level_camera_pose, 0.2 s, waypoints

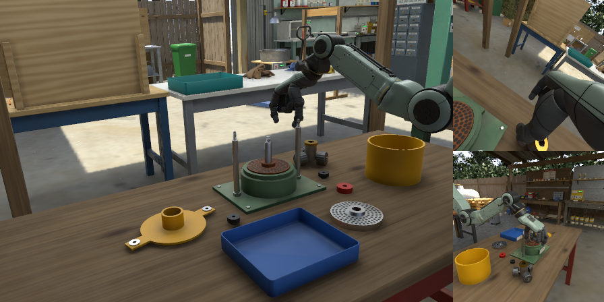R 173 298 1161, -11 99 -9, -58 2 82, 42, tips 20 13 146, 20 97 145, 8 52 90, -13 49 80. Camera 459, -1 32 95, 100 4 0
R543574540489599491442502582042t500500500i500500500m500500500r500500500

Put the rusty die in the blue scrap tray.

R535570532484597484442504581032t501507486i502494487r500499500
